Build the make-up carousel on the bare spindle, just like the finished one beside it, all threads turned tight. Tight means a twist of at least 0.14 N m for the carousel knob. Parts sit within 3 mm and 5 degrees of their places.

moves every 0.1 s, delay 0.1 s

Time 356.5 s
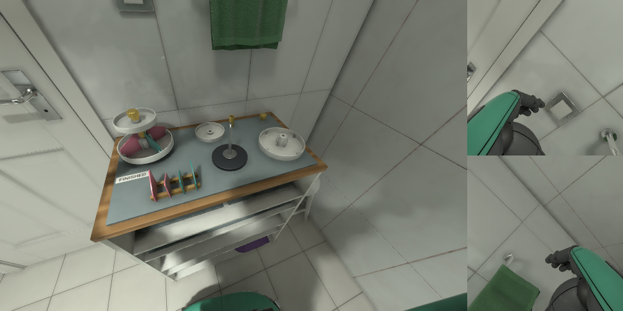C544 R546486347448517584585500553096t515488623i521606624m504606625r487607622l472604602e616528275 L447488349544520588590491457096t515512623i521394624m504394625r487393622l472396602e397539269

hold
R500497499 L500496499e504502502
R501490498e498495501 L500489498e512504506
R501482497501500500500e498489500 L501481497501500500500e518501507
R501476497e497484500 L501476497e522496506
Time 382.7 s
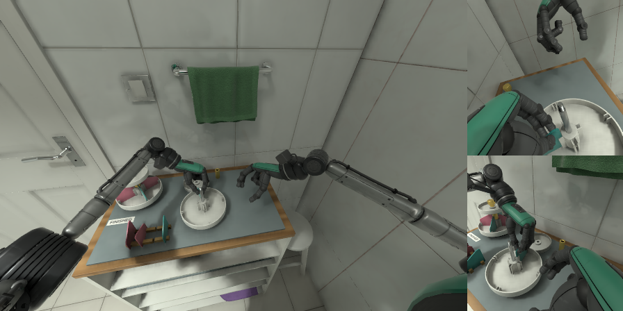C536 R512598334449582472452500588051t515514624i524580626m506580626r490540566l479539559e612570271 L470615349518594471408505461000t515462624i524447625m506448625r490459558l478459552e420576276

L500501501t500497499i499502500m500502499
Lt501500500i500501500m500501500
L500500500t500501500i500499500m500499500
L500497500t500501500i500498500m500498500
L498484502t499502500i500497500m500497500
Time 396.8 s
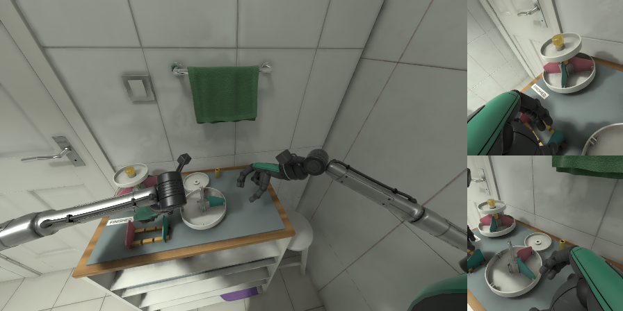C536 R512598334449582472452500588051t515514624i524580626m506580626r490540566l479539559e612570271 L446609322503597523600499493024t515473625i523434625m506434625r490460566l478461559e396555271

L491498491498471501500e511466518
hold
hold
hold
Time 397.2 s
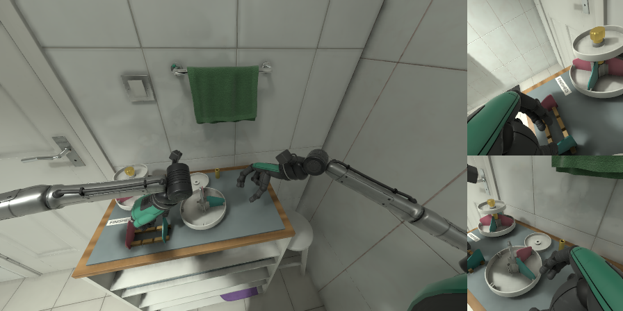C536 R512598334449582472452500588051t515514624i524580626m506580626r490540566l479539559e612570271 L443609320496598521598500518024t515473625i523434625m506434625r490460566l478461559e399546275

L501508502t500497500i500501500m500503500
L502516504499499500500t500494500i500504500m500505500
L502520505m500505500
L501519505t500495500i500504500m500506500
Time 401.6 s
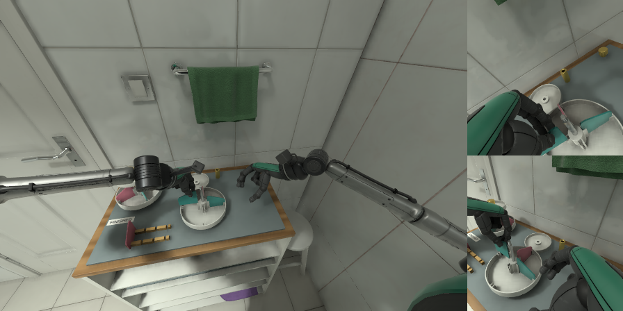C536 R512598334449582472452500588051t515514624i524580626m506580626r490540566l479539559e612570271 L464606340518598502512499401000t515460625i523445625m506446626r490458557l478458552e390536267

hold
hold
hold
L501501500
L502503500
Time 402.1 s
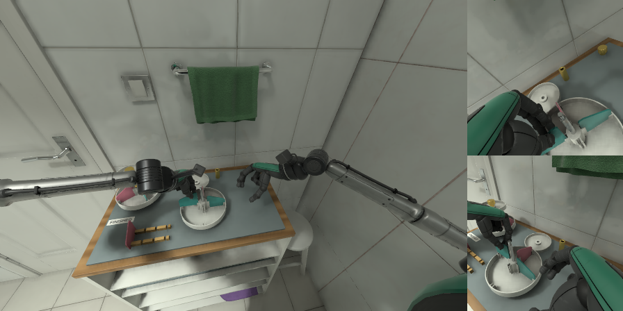C536 R512598334449582472452500588051t515514624i524580626m506580626r490540566l479539559e612570271 L465608340518598502512500401000t515460625i523445625m506446626r490458557l478458552e391536268

L502505500
L501506500
L500507499
L499508499
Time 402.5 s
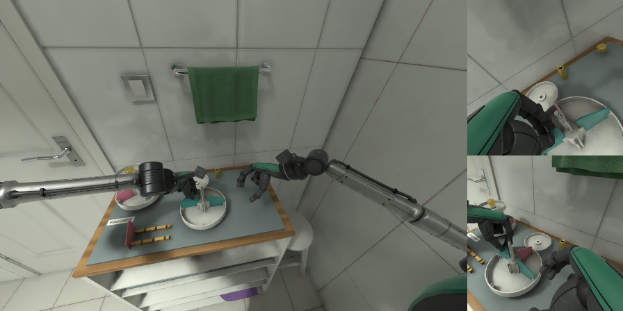C536 R512598334449582472452500588051t515514624i524580626m506580626r490540566l479539559e612570271 L465611340518598502512499401000t515460625i523445625m506446626r490458557l478458552e391538268

L499509500
L500510500
L500509500
L500506500e502500502
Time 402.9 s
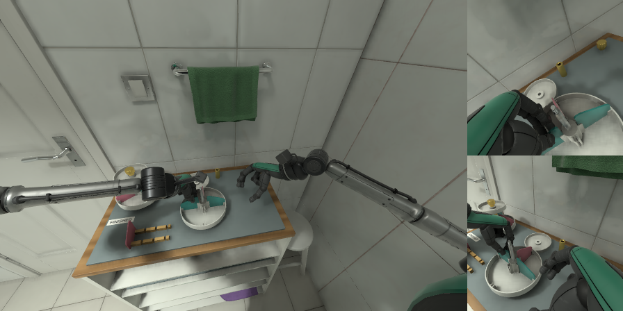C536 R512598334449582472452500588051t515514624i524580626m506580626r490540566l479539559e612570271 L465615340518598502512499401000t515460625i523445625m506446626r490458557l478458552e391540269

hold
L500501499
hold
Lt499493498
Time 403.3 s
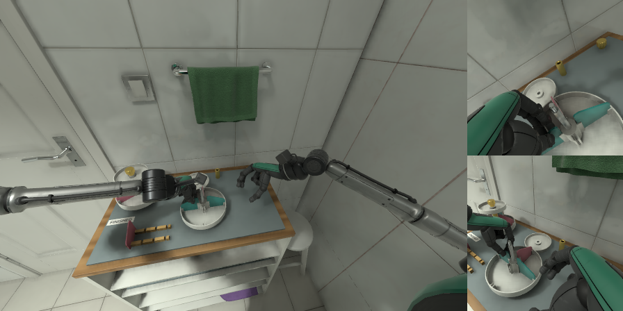C536 R512598334449582472452500588051t515514624i524580626m506580626r490540566l479539559e612570271 L465615340518598502512500401000t515460625i523445625m506446626r490458557l478458552e392539269

L500501501500502500500
L500501503500509500500
L500501506500519500500
L501502509499529500500
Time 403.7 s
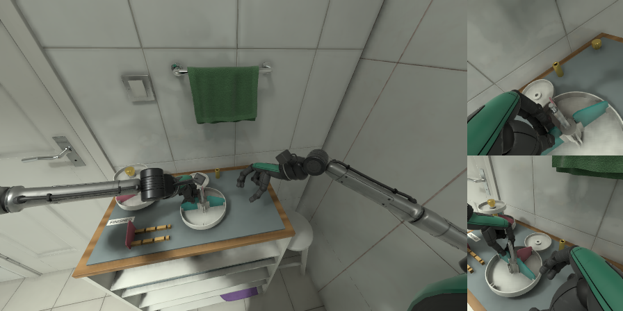C536 R512598334449582472452500588051t515514624i524580626m506580626r490540566l479539559e612570271 L465615341518598500499500400000t514460625i523445625m506447625r490458557l478458552e391539268

L502502510499535500500e505485505
L503502511500534500500e509480509
L504501510501531500500e510489510
L505501510501529500500t500491497m500503499e506513507
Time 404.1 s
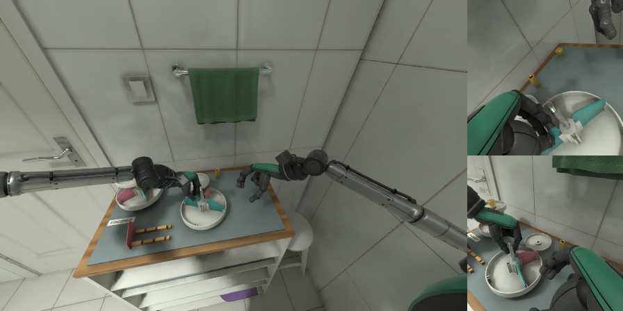C536 R512598334449582472452500588051t515514624i524580626m506580626r490540566l479539559e612570271 L466615345515599491455499411000t514461625i523446625m506448625r490458557l478458552e394533271

L506500509500531500500e505534505
L508501509500536499500e512544509
L510501508500539499500e522538515
L511500507500541499500e532526521
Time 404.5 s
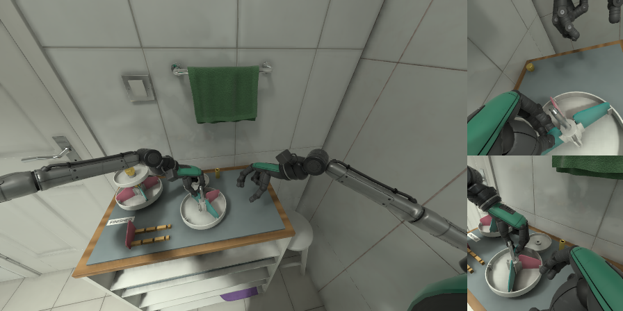C536 R512598334449582472452500588051t515514624i524580626m506580626r490540566l479539559e612570271 L469615348509599485419499442000t514461625i523446625m506447626r490458557l478458552e399547275

L512500505500539499500e537515524
L512500503500534499500
L509500502500526499500
L505500500500514500500
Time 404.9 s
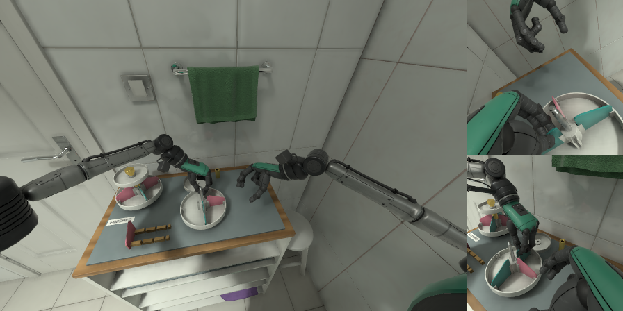C536 R512598334449582472452500588051t515514624i524580626m506580626r490540566l479539559e612570271 L472615350503598483401500485000t514461625i523446625m506447626r490458557l478458552e413551283

L502500500500505500500
hold
hold
hold
hold
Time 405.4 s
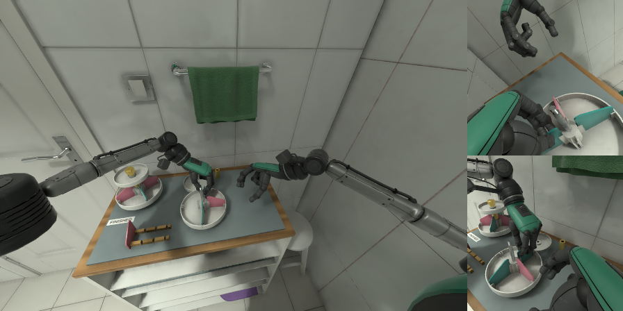C536 R512598334449582472452500588051t515514624i524580626m506580626r490540566l479539559e612570271 L473615350502598482401500490000t514461625i523446625m506447626r490458557l478458552e415552285

L500501500
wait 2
Lt501494498i500502499m500503499
L500502501t500498500i500501500m500501500
L500501500t500501500i500499500m500499500
L499498500t500501500i500498500m500498500
L499484501t500502500i500497500m500498500
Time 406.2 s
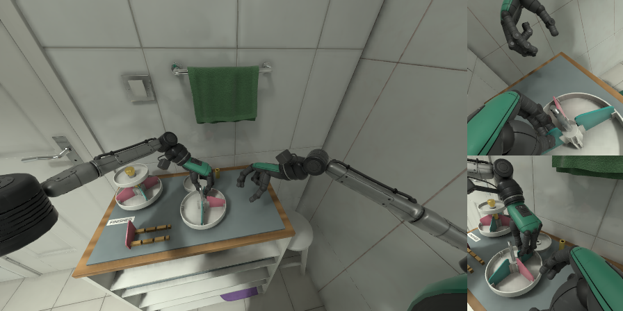C536 R512598334449582472452500588051t515514624i524580626m506580626r490540566l479539559e612570271 L473615350502598482401500490001t514462625i523446625m506446626r490458557l478458552e415552284

L498468502500497500500t500502500i500497500m500497500
L493456498499485500500t500506499i500494500m500493499r500501502l500501501
L486453493497472498500t500510499i500489500m500489499r500501504e458474479
L480453488496461497500i500492501l501502503
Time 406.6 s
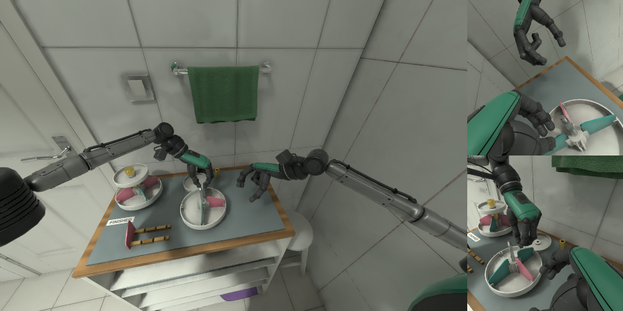C536 R512598334449582472452500588051t515514624i524580626m506580626r490540566l479539559e612570271 L471602349504598482403500476010t514466625i523440625m506440625r490458558l478459553e405544280

L477457484495456496500t501505500m500495500l501502504
L474464481495454496500r500500502l501501505
L472471478495454495500r500500502l500500504e461474451
L469480475497454494500r500500502
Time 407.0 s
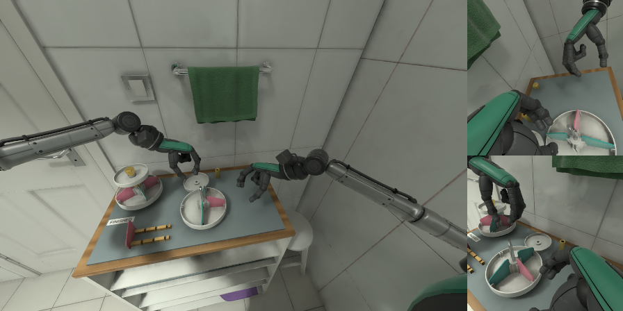C536 R512598334449582472452500588051t515514624i524580626m506580626r490540566l479539559e612570271 L462586344520597484435501424024t515473624i523434626m506433625r490459562l479461557e386533261

L466486472498454494500r500500502
L463493469498454494500r500500502
L461497468499454493500
L461502468500454494500
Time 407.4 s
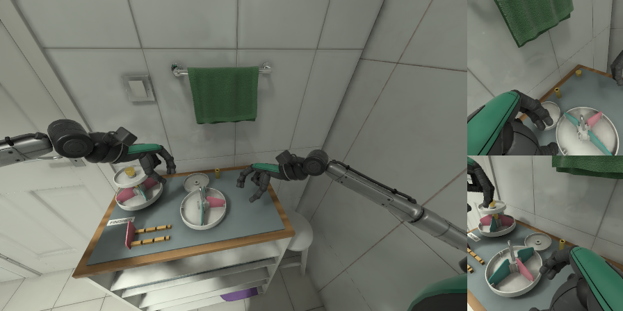C536 R512598334449582472452500588051t515514624i524580626m506580626r490540566l479539559e612570271 L447581333534594501494503400024t515473624i523434626m506433625r490459564l478461559e375532238

L462505469500454494500r500501501
L465511472501453495500
L468517475501453495500r500501501
L473526478502453496500
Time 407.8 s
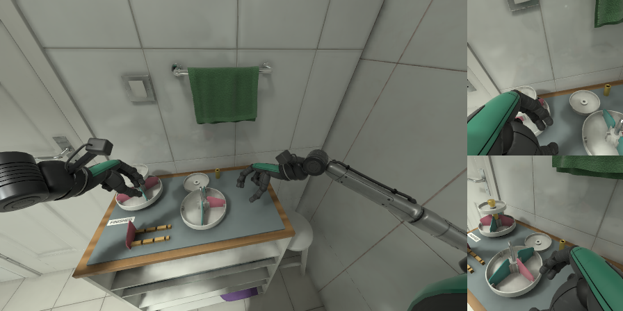C536 R512598334449582472452500588051t515514624i524580626m506580626r490540566l479539559e612570271 L433583321534590526556503417024t515473624i523434626m506433625r490460566l478461559e373536223

L477534481503453497500e502503524
L482540483504453498500
L485542486504455498500
L489535490503465499500
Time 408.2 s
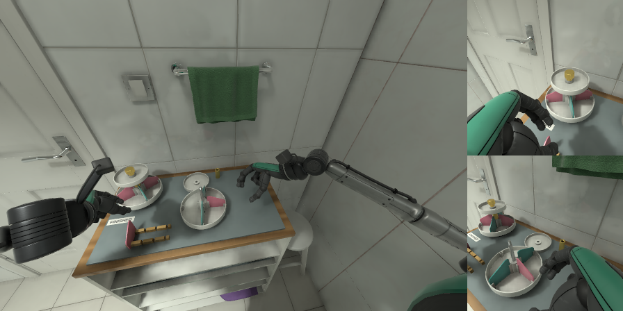C536 R512598334449582472452500588051t515514624i524580626m506580626r490540566l479539559e612570271 L423596314515587548595501468024t515473624i523434626m506433625r490460566l478461559e374538236

L493525493502476500500
L495518494501482500500
L496517495501484500500e508519516
L496516497501484500500e507535506
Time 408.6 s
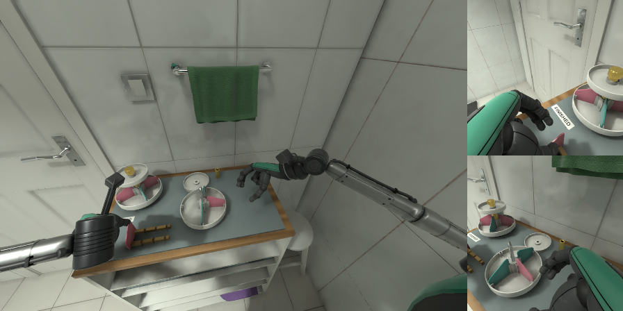C536 R512598334449582472452500588051t515514624i524580626m506580626r490540566l479539559e612570271 L420606311498584554600500502024t515473624i523434626m506433625r490460566l478461559e378544245

L496515497501486500500e506541498
L496509497500492500500e504526496
L498502498500497500500
hold
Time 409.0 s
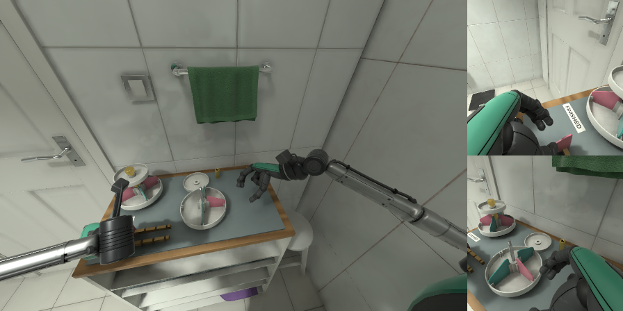C536 R512598334449582472452500588051t515514624i524580626m506580626r490540566l479539559e612570271 L418611310490584553598500518024t515473624i523434626m506433625r490460566l478461559e379555245

hold
hold
L501507505t500498500i500503500m500501500
L501513510500499500500t500495500i500506500m500505500
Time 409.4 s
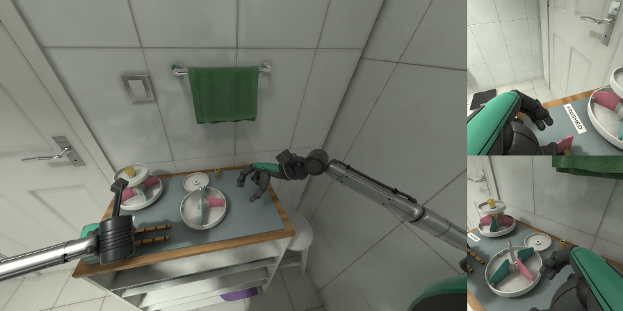C536 R512598334449582472452500588051t515514624i524580626m506580626r490540566l479539559e612570271 L418612311490584553598500518023t515472624i523434626m506433625r490460566l478461559e380555245

L500516512t500495500i500507499
L500516511500499500500t500495500i500507499m500505500e506512505
L499514509t500496500i500506500m500505500e505510503
L499512507t500496500m500505500
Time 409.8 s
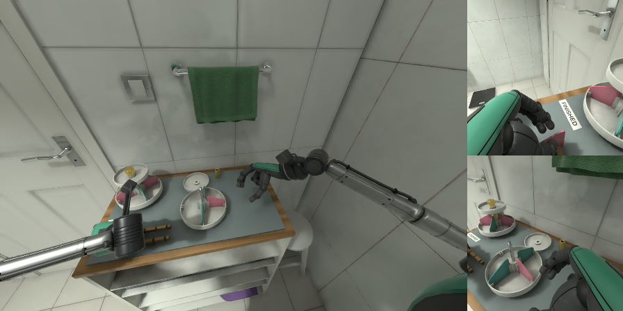C536 R512598334449582472452500588051t515514624i524580626m506580626r490540566l479539559e612570271 L418619315489584553598500520010t515466624i523443625m506440625r490460566l478461559e382559248

L499508505t500496500i500505500m500505500
L499506503t500495500i500506500m500505500
L499503502t500495500m500505500
Lt500499500i500502499m500505500
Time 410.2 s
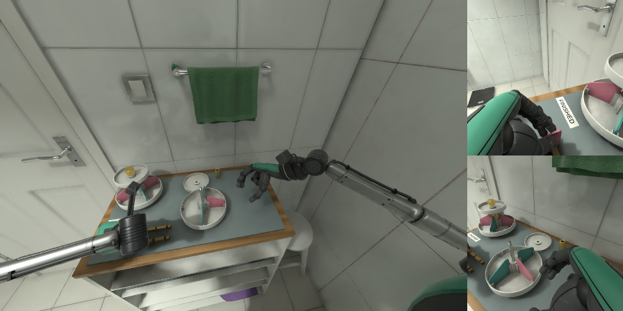C536 R512598334449582472452500588051t515514624i524580626m506580626r490540566l479539559e612570271 L417621317489584553598500520001t515462625i524447626m506446626r490460566l478461559e383560249

Lt500496498i499504498m500501499r500500499
Lt500492497i499504498m500501498r500500497l501500498
Lt501490497i500501499
Lt501491497m500501499r500500497l501500497
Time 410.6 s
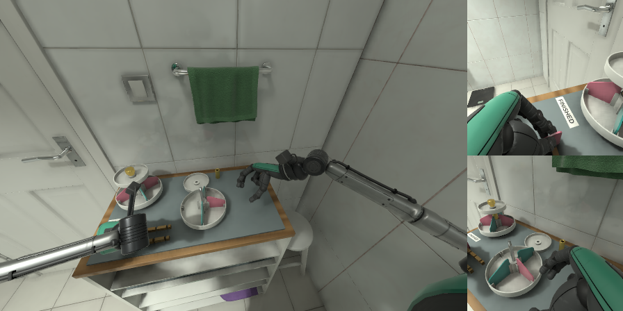C536 R512598334449582472452500588051t515514624i524580626m506580626r490540566l479539559e612570271 L417621317489584553598500520000t515464625i523451625m506448624r490460564l479461557e383560249

L501497500500501500500r500500497
L504484502500505500500l500500498
L510471506501512500500r500500497l500500498
L520472512501525501500
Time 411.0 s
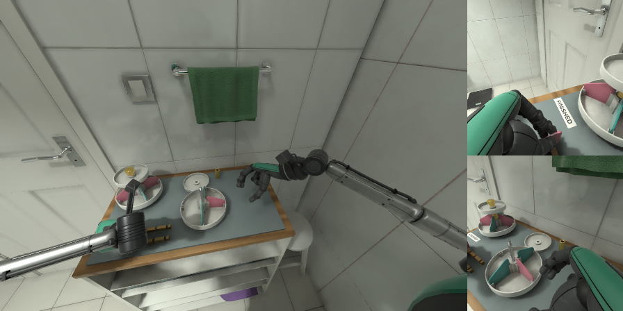C536 R512598334449582472452500588051t515514624i524580626m506580626r490540566l479539559e612570271 L420616318494584554599500512000t515463624i523451625m507447624r490460561l479461555e382558248

L529480518501537501500r500499498l500499498e491484489
L534486521501543501500e490483487
L535487522501544501500e491484486
L535488523501545501500m499503499r500499499l500499499e492486486
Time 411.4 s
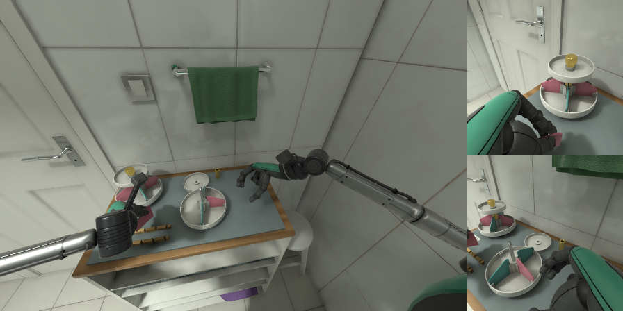C536 R512598334449582472452500588051t515514624i524580626m506580626r490540566l479539559e612570271 L433609326522584550591501458000t515463624i523451625m507446624r490459559l479460553e378552243

L535487524501545501500e494487490
L535488523501545501500e497490496
L536487524502544501500t502492498r499499499e500488506
L538488524502543500500
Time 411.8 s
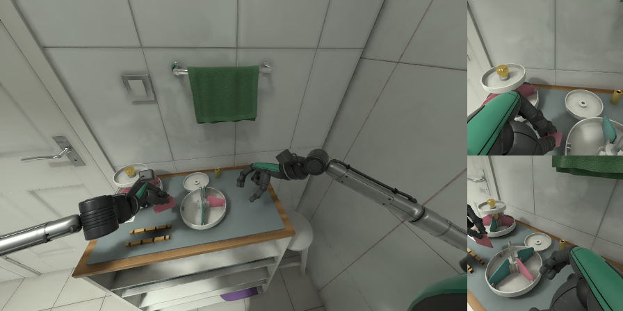C536 R512598334449582472452500588051t515514624i524580626m506580626r490540566l479539559e612570271 L449604335546584529549503413000t515463624i523451625m506447625r490458558l478459552e377547242

L538490522501539500500
L533495516501525500500
L525500509501511500500
L514503502
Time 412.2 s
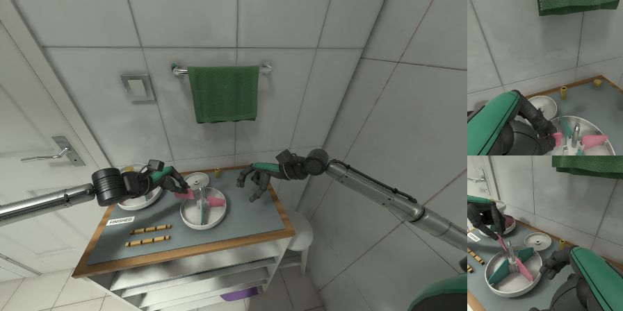C536 R512598334449582472452500588051t515514624i524580626m506580626r490540566l479539559e612570271 L462602340553584511513505401000t515463625i523451625m506447625r489458557l478459552e381545252

L505501500
hold
hold
L500495500
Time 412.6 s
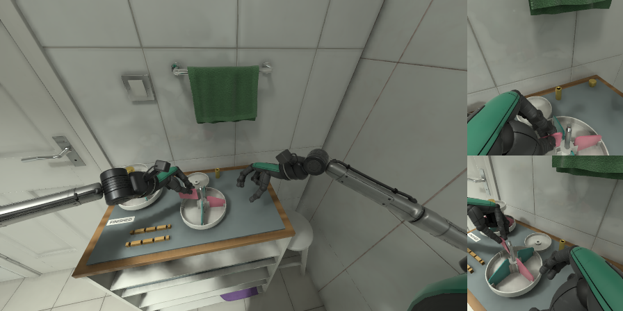C536 R512598334449582472452500588051t515514624i524580626m506580626r490540566l479539559e612570271 L464602341553584511513505401000t515463625i523451625m506447625r489458557l478459552e381545253

L500491500499499499500
L497491498495494498500
L495495497491489497500
L496499498493491497500
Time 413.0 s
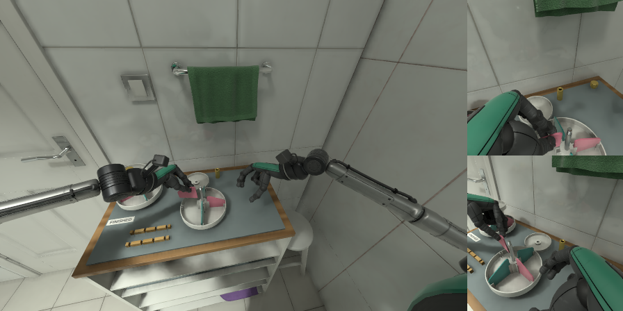C536 R512598334449582472452500588051t515514624i524580626m506580626r490540566l479539559e612570271 L463599340555583510520498402000t515463625i523451625m506447625r489458557l478459552e381544252

L499502499i500499500m500503498
hold
hold
L500500500
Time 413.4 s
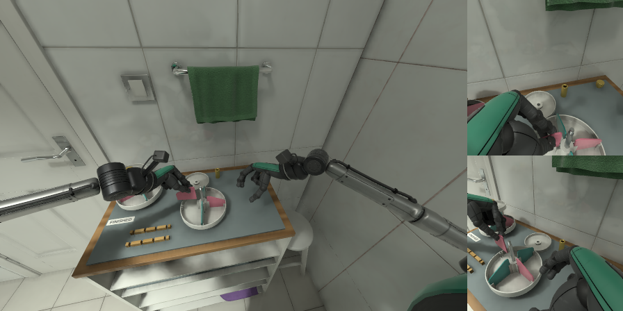C536 R512598334449582472452500588051t515514624i524580626m506580626r490540566l479539559e612570271 L463600340556583510524495403000t515463625i523450625m506447624r489458557l478459552e381544252

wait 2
L500501500498499500500
L500503501497498500500
L500504501
L501504500
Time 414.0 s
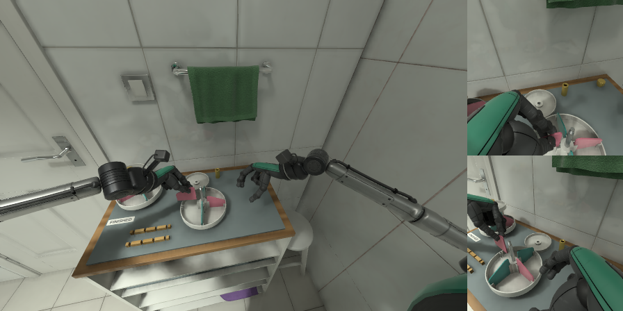C536 R512598334449582472452500588051t515514624i524580626m506580626r490540566l479539559e612570271 L462601340555583508525493404000t515463625i523450625m506447624r489458557l478459552e381544253

L501506499
L500508500
L500509500
L500508500
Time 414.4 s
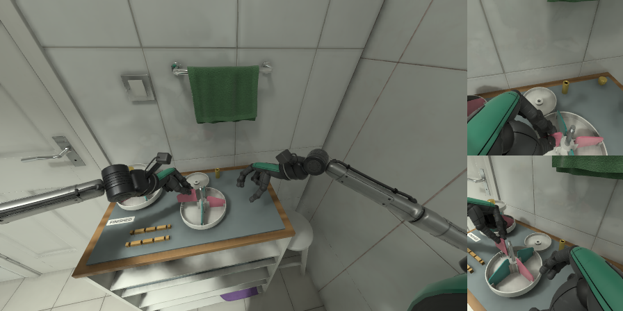C536 R512598334449582472452500588051t515514624i524580626m506580626r490540566l479539559e612570271 L463604340556583508525493404000t515463625i523450625m506447624r489458557l478459552e382546254

L500505500
L500502500
hold
hold
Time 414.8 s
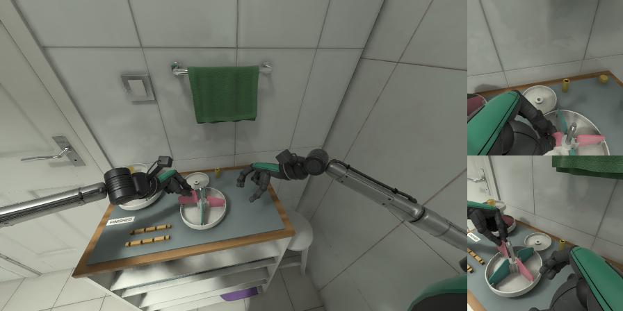C536 R512598334449582472452500588051t515514624i524580626m506580626r490540566l479539559e612570271 L463605340556583508525493403000t515463625i523450625m506447624r489458557l478459552e382546254

L501502500499499501500e502497504
L502504500499499502500
L502506500
L502508500
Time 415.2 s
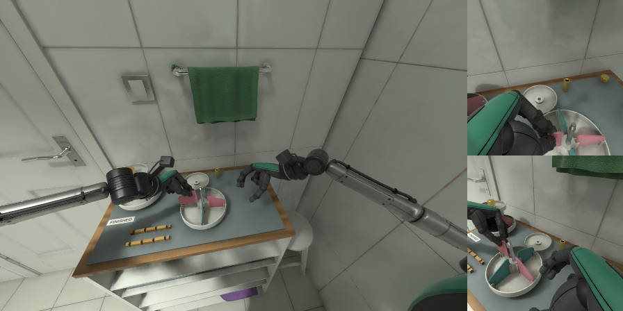C536 R512598334449582472452500588051t515514624i524580626m506580626r490540566l479539559e612570271 L463606340554584508526492404000t515463625i523450625m506447624r489458557l478459552e382546255

L501509500
L500510500
L500511499
L500511500
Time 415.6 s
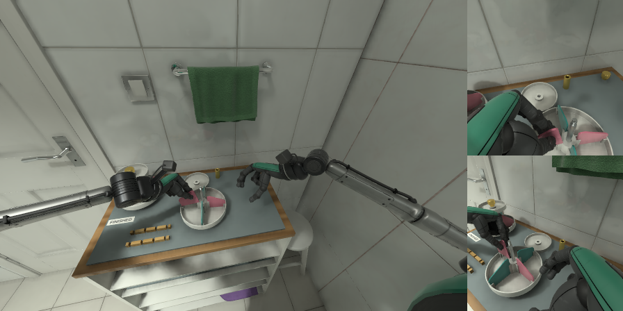C536 R512598334449582472452500588051t515514624i524580626m506580626r490540566l479539559e612570271 L463610340554584508526492404000t515463625i523450625m506447624r489458557l478459552e383548255

L501509500
L501507500
hold
hold
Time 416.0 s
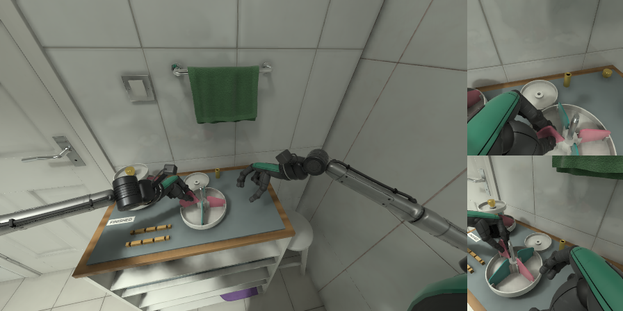C536 R512598334449582472452500588051t515514624i524580626m506580626r490540566l479539559e612570271 L463612340554584508526493404000t515463625i523450625m506447624r489458557l478459552e383549256

hold
L501504500
hold
L502505500
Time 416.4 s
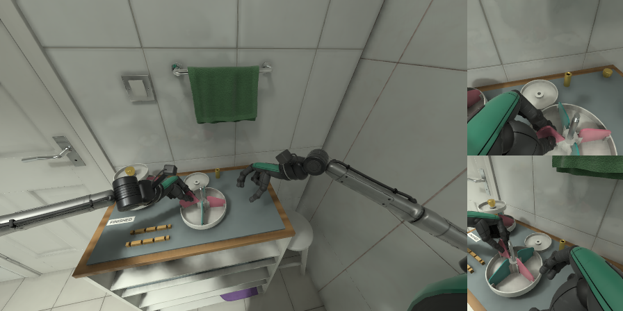C536 R512598334449582472452500588051t515514624i524580626m506580626r490540566l479539559e612570271 L463612340554584508526493404000t515463625i523450625m506447624r489458557l478459552e383549256

L502505500
hold
hold
L502503499
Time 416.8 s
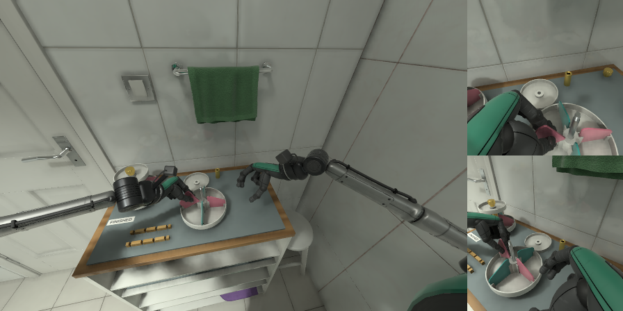C536 R512598334449582472452500588051t515514624i524580626m506580626r490540566l479539559e612570271 L463613340554584508526493404000t515463625i523450625m506447624r489458557l478459552e383549256

hold
L502504500
L502504500
hold
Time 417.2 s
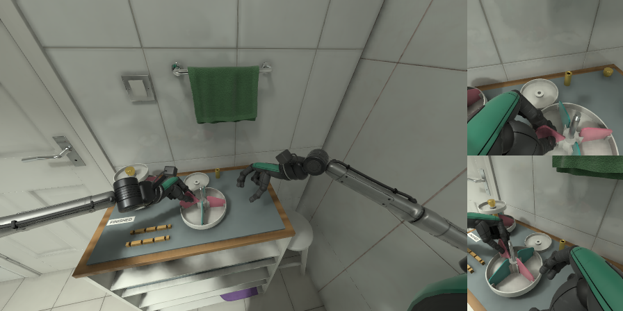C536 R512598334449582472452500588051t515514624i524580626m506580626r490540566l479539559e612570271 L463613341554584508526493404000t515463625i523450625m506447624r489458557l478459552e383549256

hold
L502493499
L502483499
L502474500
